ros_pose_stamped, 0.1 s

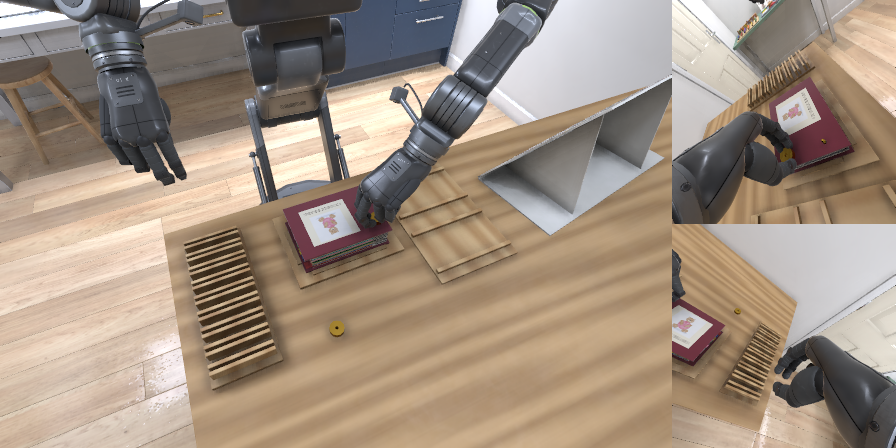R 421 -289 197, 0 0 -100, 100 1 0, 10, tips 15 34 124, 24 59 125, 7 59 125, -10 40 66, -22 39 60. L 495 18 59, 0 -1 -100, -23 97 -1, 15, tips 17 -32 124, 24 -61 124, 7 -63 125, -10 -41 57, -21 -41 52. Base. Camera 864 -180 556, -59 19 -79, 31 95 0
right_pose: {position: {x: 0.4212, y: -0.2893, z: 0.1975}, orientation: {x: -0.703, y: -0.711, z: 0.000, w: 0.001}}
right_gripper: {position: 0.0101}
right_thumb: {thumb_x: 0.0153, thumb_y: 0.0342, thumb_z: 0.1244}
right_index: {index_x: 0.0242, index_y: 0.0591, index_z: 0.1254}
right_middle: {middle_x: 0.0068, middle_y: 0.0594, middle_z: 0.1252}
right_ring: {ring_x: -0.0100, ring_y: 0.0403, ring_z: 0.0662}
right_little: {little_x: -0.0217, little_y: 0.0393, little_z: 0.0596}
left_pose: {position: {x: 0.4953, y: 0.0177, z: 0.0593}, orientation: {x: -0.118, y: 0.993, z: -0.004, w: 0.001}}
left_gripper: {position: 0.0151}
left_thumb: {thumb_x: 0.0168, thumb_y: -0.0318, thumb_z: 0.1241}
left_index: {index_x: 0.0238, index_y: -0.0611, index_z: 0.1245}
left_middle: {middle_x: 0.0067, middle_y: -0.0627, middle_z: 0.1250}
left_ring: {ring_x: -0.0096, ring_y: -0.0409, ring_z: 0.0574}
left_little: {little_x: -0.0214, little_y: -0.0407, little_z: 0.0518}
base: {forward: 0.0000, left: 0.0000, turn_left: 0.000}

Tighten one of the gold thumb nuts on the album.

right_pose: {position: {x: 0.4216, y: -0.2891, z: 0.1974}, orientation: {x: -0.703, y: -0.711, z: -0.001, w: 0.000}}
right_gripper: {position: 0.0098}
right_thumb: {thumb_x: 0.0159, thumb_y: 0.0345, thumb_z: 0.1245}
right_middle: {middle_x: 0.0071, middle_y: 0.0600, middle_z: 0.1250}
right_ring: {ring_x: -0.0100, ring_y: 0.0399, ring_z: 0.0660}
right_little: {little_x: -0.0213, little_y: 0.0385, little_z: 0.0588}
left_pose: {position: {x: 0.4965, y: 0.0169, z: 0.0600}, orientation: {x: 0.060, y: 0.998, z: -0.010, w: -0.002}}
left_gripper: {position: 0.0000}
left_thumb: {thumb_x: 0.0139, thumb_y: -0.0462, thumb_z: 0.1196}
left_index: {index_x: 0.0228, index_y: -0.0566, index_z: 0.1235}
left_middle: {middle_x: 0.0060, middle_y: -0.0542, middle_z: 0.1220}
left_ring: {ring_x: -0.0101, ring_y: -0.0416, ring_z: 0.0563}
left_little: {little_x: -0.0211, little_y: -0.0407, little_z: 0.0516}
base: {forward: -0.0001, left: 0.0000, turn_left: 0.000}
